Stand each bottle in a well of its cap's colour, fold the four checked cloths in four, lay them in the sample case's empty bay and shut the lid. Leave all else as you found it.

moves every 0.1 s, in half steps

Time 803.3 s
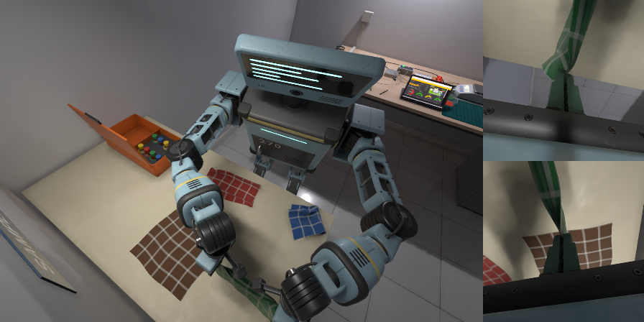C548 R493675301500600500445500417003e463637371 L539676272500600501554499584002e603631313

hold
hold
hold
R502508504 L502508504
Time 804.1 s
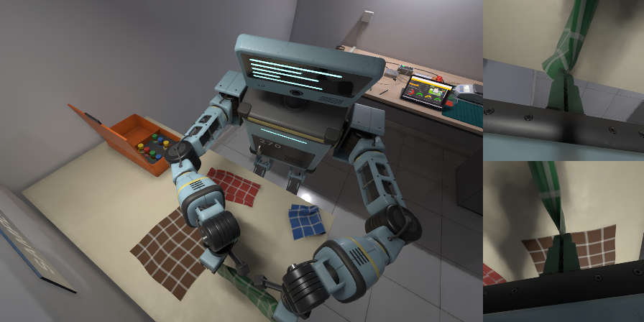C548 R495681304497600496445495417003e460641372 L540682274498600497554504584002e608635312

R512536519477500515500 L512536519477500515500
R516532524477500515500 L516532524477500515500
R519530527481498512500 L517528526480500514500
R520528528482498510500 L518528529483500513500
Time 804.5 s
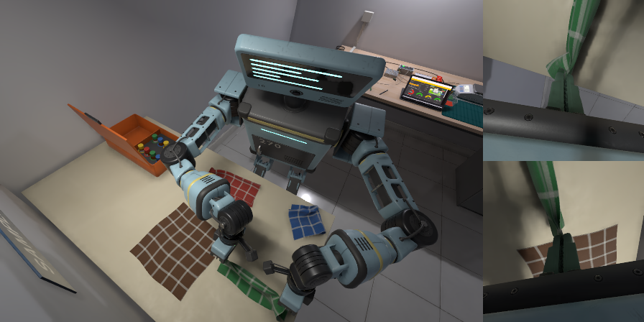C548 R498688309487597481447477419003e455646376 L543689279488597481553523582002e623640313

R519528530485500510500 L519526530484500511500
R519524530485500510500 L520524528485500510500
R519524530484500511500e493512508 L520526528485500510500
R519526530484500511500e494510506 L519526530484500511500
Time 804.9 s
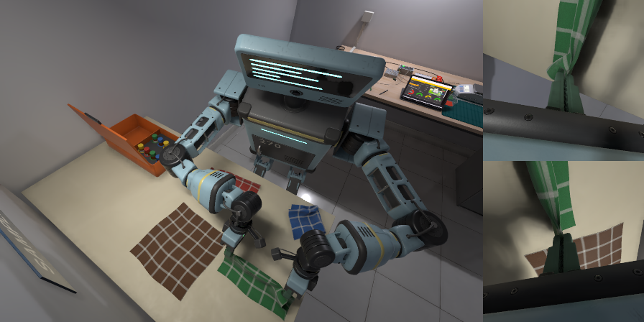C548 R502694315479593469449463422003e453650379 L548695285480593469551537578002e634644315

R519524530485500510500 L519524530484500511500
R519522530485500510500 L519522530485500510500
R521522531484500511500 L519522530485500510500
R523522532484500511500 L520522533484500511500
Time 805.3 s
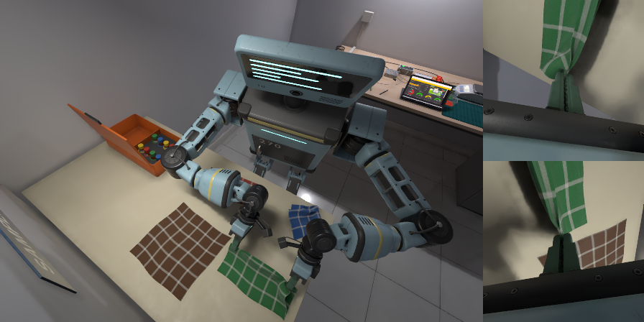C548 R507699322472587458452450428003e453654380 L552700292473587459547549573002e643648319

R523518532485500510500 L522520534484500511500
R520516533485500510500 L522518534485500510500
R520516533485500510500 L521514531486500508500
R519512527488500509500 L517510526487500506500
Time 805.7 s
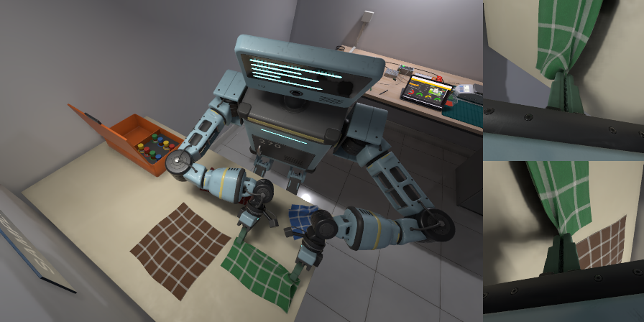C548 R511703329466579449456439434003e456658379 L556703299466579449543561567002e651653323

R515510523491500507500 L515510523490498506500e519506511
R510508518492500505500 L510508518492500505500
R509504512 L507504511495500504500
R506500506497500501500 L505502508
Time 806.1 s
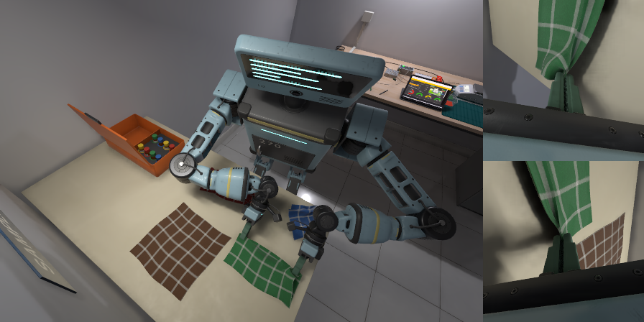C548 R514704333463575445459434438003e459660379 L559705303464575445541566563003e655654326

hold
hold
hold
R500500500503496499500 L503500506501496498500
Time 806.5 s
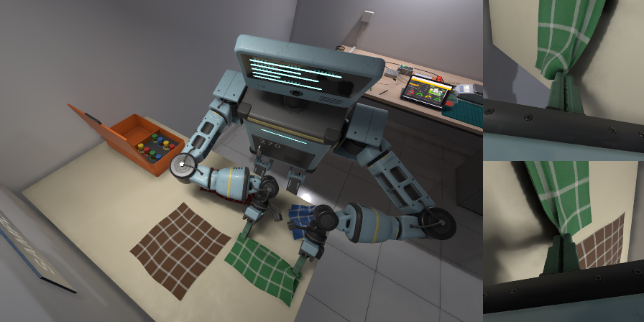C548 R514704333463575445459434438003e459660378 L559705304464575445540566563003e655654326

R500500500505490499500 L510500515506490497500
R500500500510484494500 L514500527510486494500
R502500501514482492500 L517500533513482494500
R503500502516480493500 L518502536516480493500
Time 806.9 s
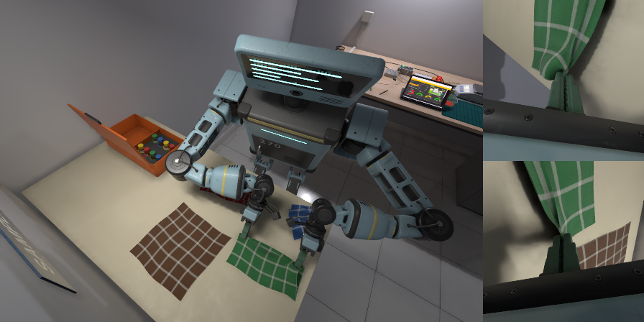C548 R515704333473581447464441428003e455659380 L563705310473581447535559573002e653655325

R505502503516478493500 L518500536516478493500
R503500502513482494500 L516500532513480494500
R502500501510484494500 L514500527511484493500
R501500503509488496500 L511500520509490496500
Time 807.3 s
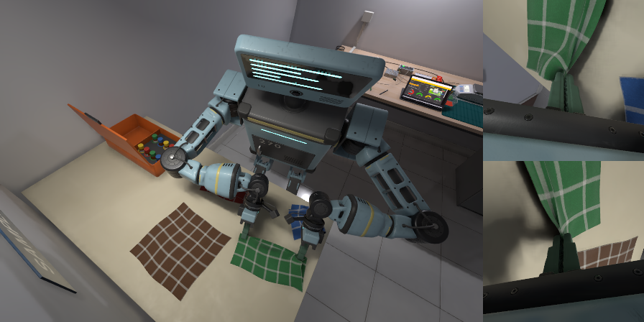C548 R515704334483586452472449418003e451657382 L566705317484586452528550582002e649656324

R499500502506492497525e492488502 L506500513506492497526
R500500500 L505500508
L501500503
R500500500502500501500
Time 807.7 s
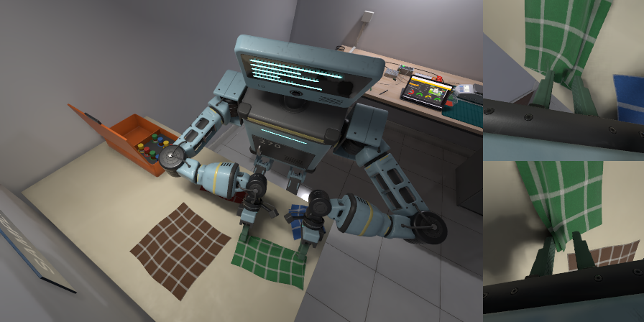C548 R515704334485587454474451417028e450655383 L567705318486588454526548584028e648657323

R500498500 L502498501502500501500
R501488505504500498500 L502488508504500500500
R505476515509500496505 L505476515508500498506
R507462520515502495500 L507462520515498495500e493472489
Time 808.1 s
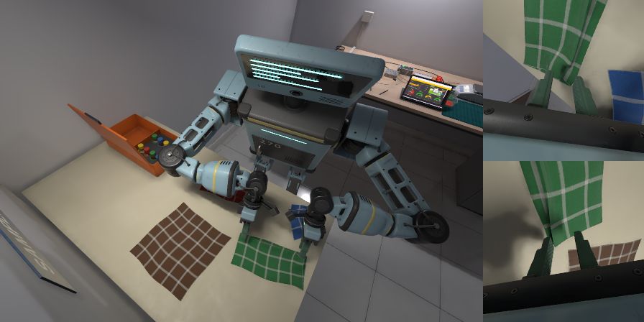C548 R516701336487590458473456414033e450654382 L568701320487590458526544586034e649655323

R507454523517506494507 L506450517520494493513
R506458517513516494500 L500446500519484495500
R506468510507524492508 L496452479515474497510
R507474504503530490500e510480487 L490462466513470498500
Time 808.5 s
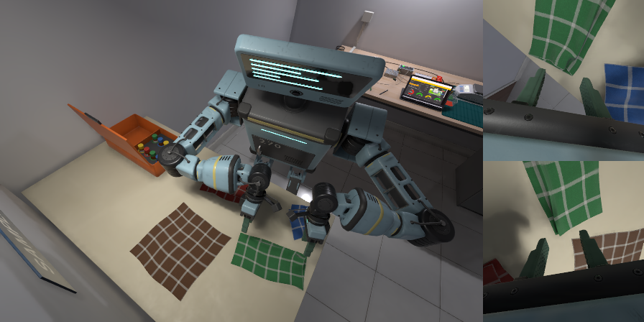C548 R517692339487594467459465416048e451651380 L567691319495595469514532594054e645649320

R506478501502532492506e506466485 L487472462513468498500
R506484501502532492500e508464486 L484482468513468498500e470478484
R507488500502530492500e507470488 L481490473510468499500e470472484
R510490499501530491500e509482489 L481494477508468498500e469480486
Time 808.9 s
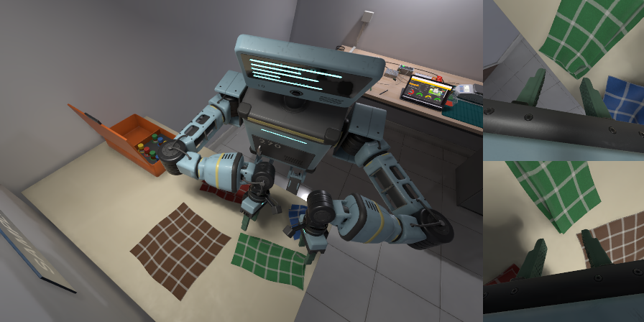C548 R519689339486595472438470427054e453644377 L564687312503597477491523597054e639644316

R513492498502530489500e511484490 L481494477510470499500e468482488
R514494496502530489500e511478490 L478494478510470499500e469478489
R516494496502530489500e515486490 L477496480510468499500e467482490
R520496493501530491500 L478498482510468499500e470482492
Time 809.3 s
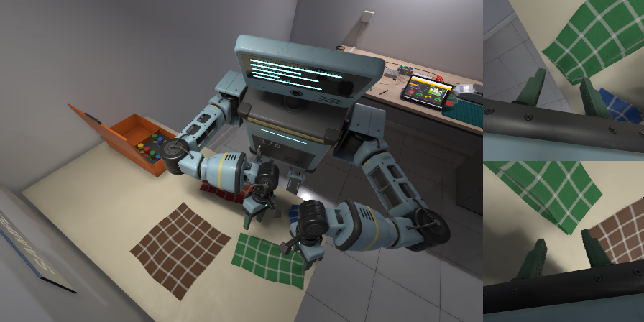C548 R522688339488596476423475441054e455641375 L560686308508599485471517594054e631640314

R523496493501530491500 L478498482508468498500e470478492
R524496491502530489500 L476496481508468498500e469486493
R522498490502532489500 L477498484510468499500e468496495
R520500489501530491500e518494490 L477500489510468499500e470500496
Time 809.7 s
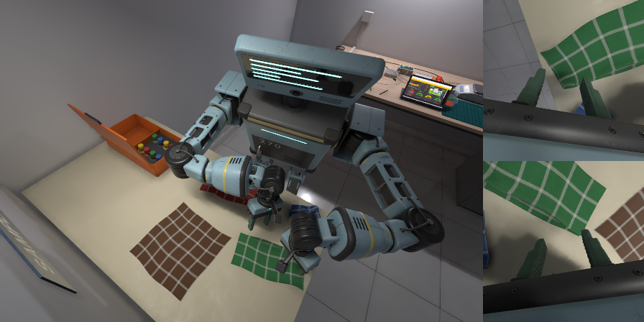C548 R527687337490597480408483464054e460643373 L554686304512599496447510584054e624637312

R520500489499530490500e515482490 L476500490509470501500e472492497
R521498487496530491500e514486492 L476500490507470500500e474482496
R521500487493530491500 L475502492507468500500e472486497
R520504486493530491500 L473504495506468501500
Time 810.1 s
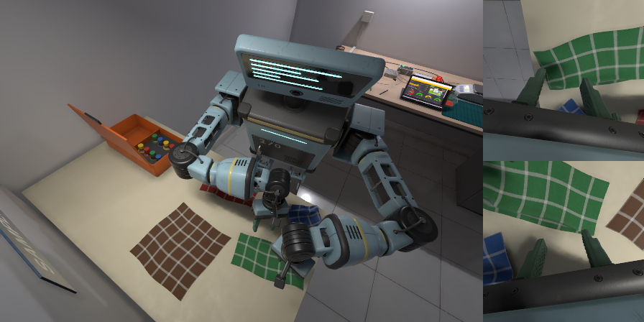C548 R532687334492598479402489486054e463640371 L548686302512599505428506569054e618635312

R521502484493530491500 L470504496506468501500
R521502484492530493500 L468506500506468501500
R523504485492530493500 L467508501507468500500
R523506485492530493500 L466508503507468500500
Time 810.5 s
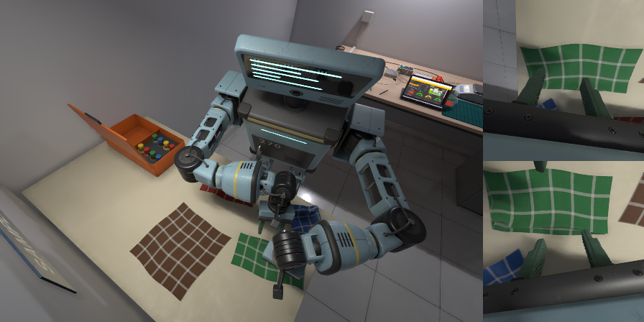C548 R537688330492597476401494509054e468643369 L541687302510599512413503550054e612637312

R521506484494528494500 L466508506506470501500
R518506485494524494500 L471508506506474501500
R516506489494520494500 L476508505504478500500
R512504491496516495500 L482506503502484501500
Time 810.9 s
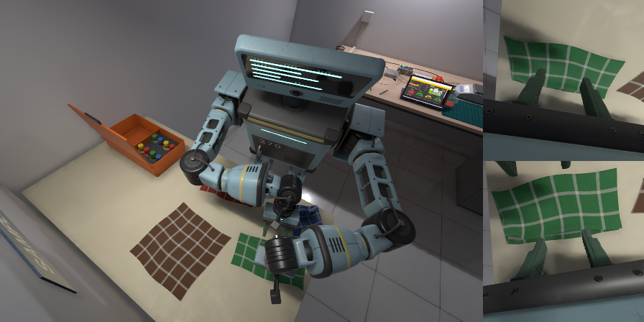C548 R540689328492596474404499527054e472645368 L535689303507598518406501533054e606638312

R508502495498510496500 L486504504502488501500
R505500499498504499500
hold
hold
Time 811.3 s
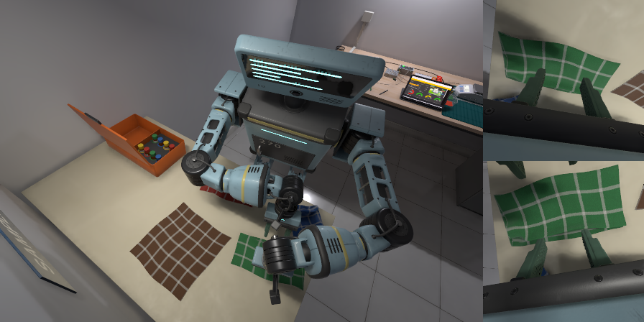C548 R541689327492596474405500530054e474646367 L534689303506598518404500529054e605639313

R498500499
R498502499 L500502500
R500510496e500498500 L502510501
R501522494e503502499 L503522502
R502534492 L504536500
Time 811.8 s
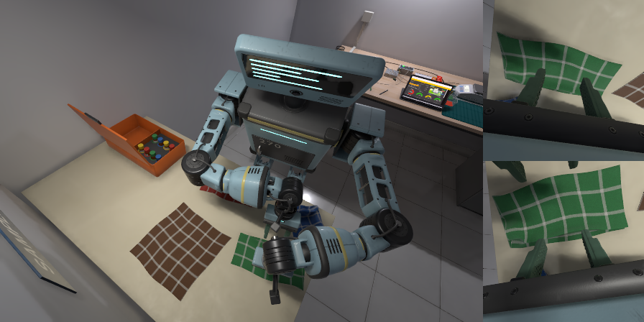C548 R541691327492596474405500530054e474646367 L534691304506598518404500529054e606640313

R502542492 L506546501
R501546494 L506548501
R502548497 L503548502
R501544498 L502544501
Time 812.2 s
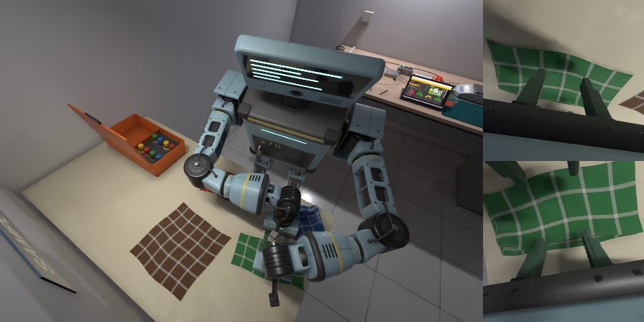C548 R542701325492596474405500530054e475651368 L536702304506598518404500529054e607645313

R500536500 L499538502
R500526500 L498528499
R500518500 L500520500
R500510500
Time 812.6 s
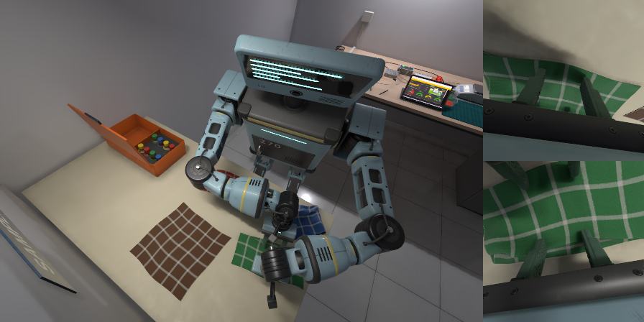C548 R542707325492596474405500530054e475654369 L536708304506598518404500529054e606648314

L500502500
hold
hold
hold
R500504500 L500506500
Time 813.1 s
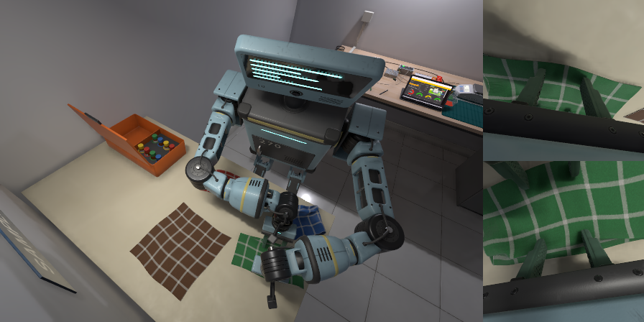C548 R542708325492596474405500530054e475655369 L536709304506598518404500529054e606649314

R500510500 L501512503
R498512499 L501512503
R499508497 L502508501
L500508500
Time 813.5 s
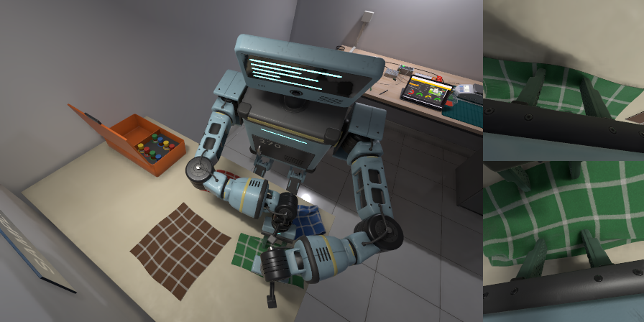C548 R542709325492596473405500530054e475655369 L536710304506598518404500529054e606649314

L500510500
hold
R498508499502502501493 L502508501502500501493
hold
L500508500
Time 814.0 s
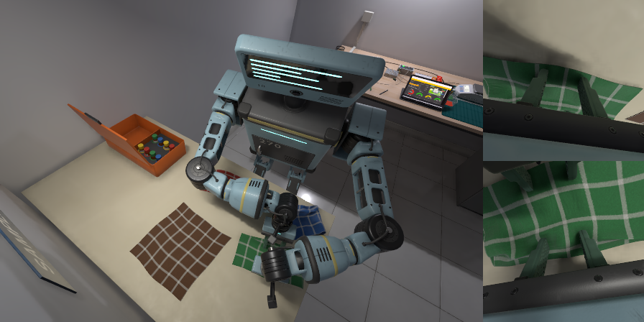C548 R542709325492596474405501530047e475656369 L536710304505598518404500529047e606649314

hold
R498508499501500503496 L500508500500500500496
hold
R497508501502500501495 L500506500500500500495
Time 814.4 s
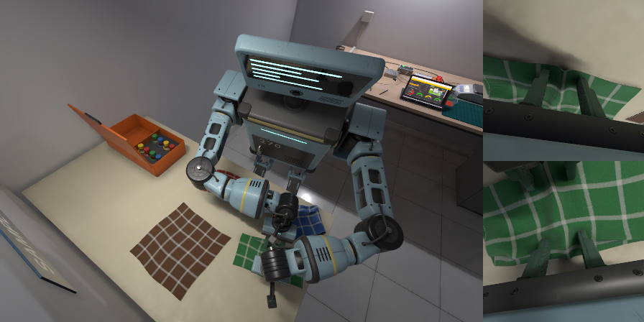C548 R542709325492596474405500530038e476655369 L536710304506598518404500529039e606649314

hold
R497508501500500500495 L500508500502500501495
hold
R498508499501500503495 L500508500500500500494
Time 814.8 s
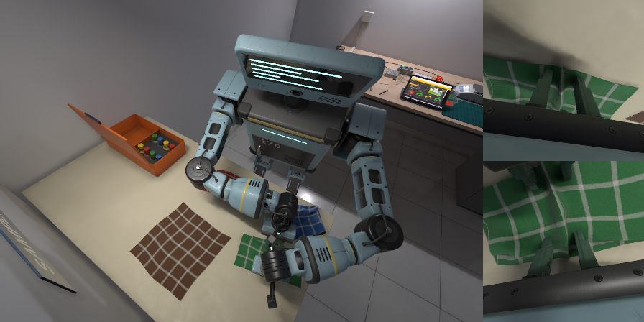C548 R542709325492596473405501530029e475656369 L536710304505598518404500529028e606649314

hold
R498508499502500501495 L500508500500500500496
hold
R496508500502500501495 L500508500503500499494
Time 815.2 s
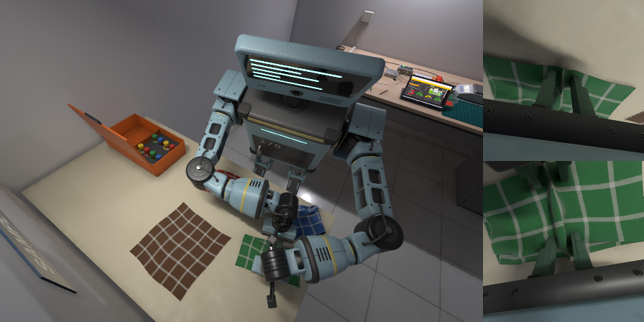C548 R542709325492596474405500530019e475656369 L536710304506598518404500529019e606649314

hold
R497508501500500500494 L500508500500500500495
hold
R498508499502500501493 L500506500500500500493
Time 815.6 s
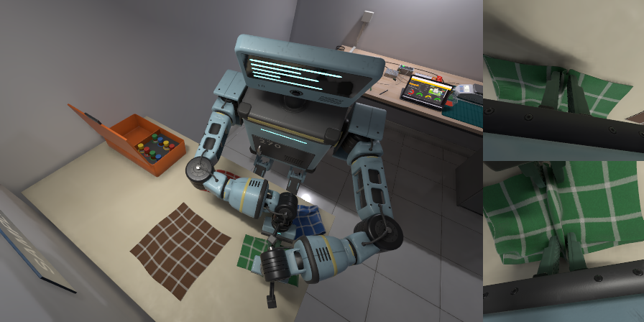C548 R542709325492596473405501530007e475656369 L536710304506598518404500529009e606649314

R498508499502500501493 L500508500500500500493
R500508500502500501495
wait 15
R498510499
hold
R498508499
hold
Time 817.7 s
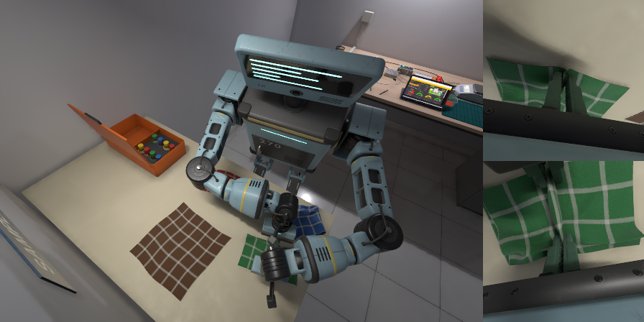C548 R542709324492596474405500530003e475655369 L535710304506598518404500529009e606649314

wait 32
R500500500 L502502501
R500492500 L502492501
R500480500 L501480498
R500468500 L501468498
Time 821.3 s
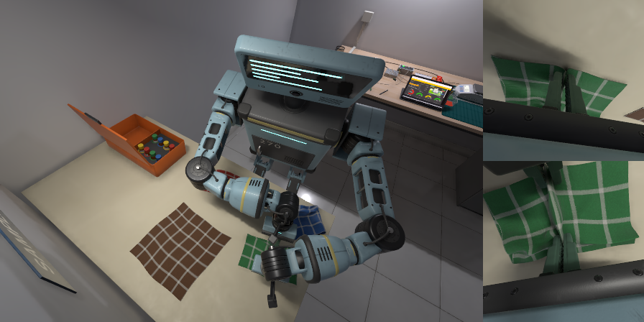C548 R542706324492596474405500530003e475655369 L536707304506598518404500529008e606649314

R500464500 L500464500
R500464500 L500464500
R500468500 L500468500
R500474500 L500474500
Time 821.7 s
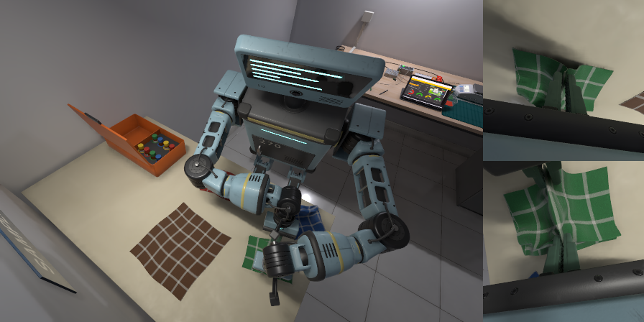C548 R542698324492596474405500530003e475651368 L536700304506598518404500529008e607645313

R500482500 L500482500
R500488500 L500488500
R500494500 L500494500
hold
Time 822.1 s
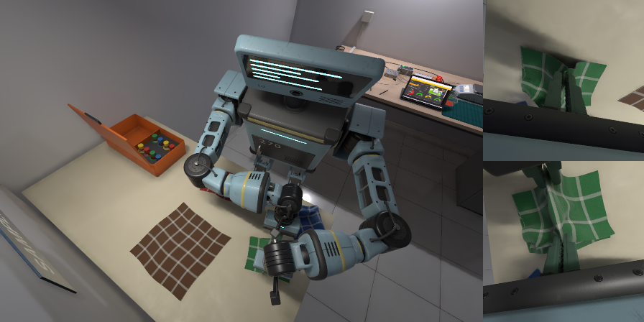C548 R542696324492596474405500530003e475650368 L536698304506598518404500529008e607644313

hold
R500490500 L500490500
R500476500 L500476500
R500462500e499474495 L498462499
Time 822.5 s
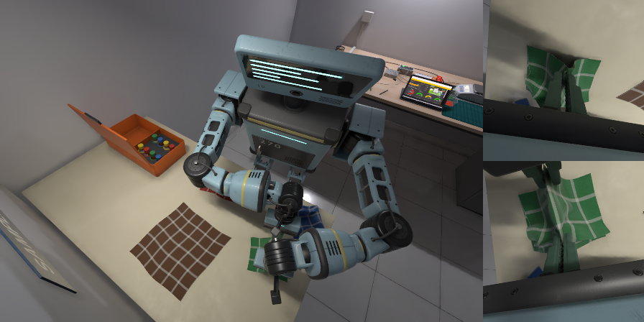C548 R542694324492596474405500530003e475649368 L536695304506598518404500529008e607642313

R500454500 L500454500
R500448500500502500500 L500448500
R498446499500500500500 L498448499
R495456497499490502500 L497456498502490501500
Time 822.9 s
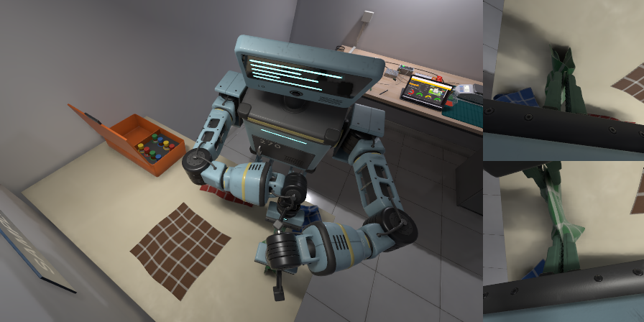C548 R541681324492596474404500529003e475642366 L535683304505598518404500529008e607637312

R486468492500480504500 L492468493501480503500
R473476487501474505500 L488476486501476503500
R463478480502474504500 L480478479501474505500
R455482478501474503500 L476480474501472505500
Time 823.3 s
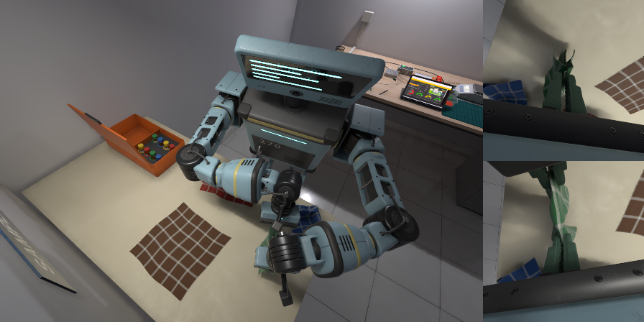C548 R535676321494596473401497511003e471638367 L532677301499598520401496510008e606635312

R451484476500474504500 L475484471500472504500
R451488476500474504500 L472488472500474504500
R451492476500476504500 L472492472500474504500
R454496475501474505500 L476496474500474504500
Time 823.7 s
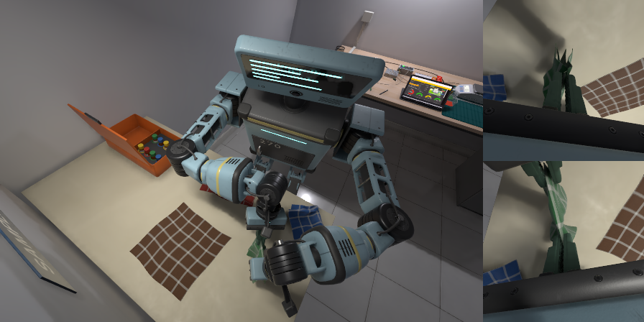C548 R525674316496596471401493492003e463636371 L526675294492598519401494490008e602633313

R456498476500474507500e474486513 L477498480498474508500
R454500475497474510500 L477500480497476510500
R453502473496474511500 L477504480496476511500
R452504472496476511500 L474506480496476511500
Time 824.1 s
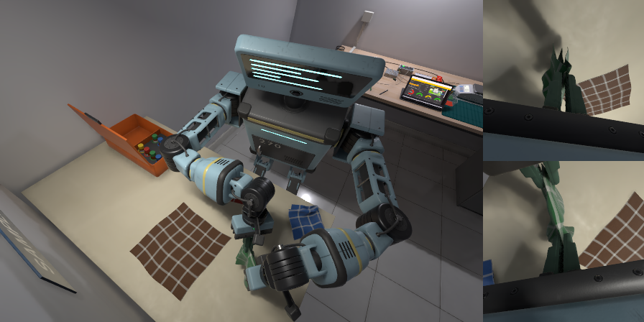C548 R515674310495595469405486473003e457634373 L521675290481597514405486472008e601634313

R453504473496476511500 L475506479496476511500
R459506476496476511500 L478504482496476511500
R463508476496474511500 L481506484496474511500
R472508481496474511500 L484506488496474511500
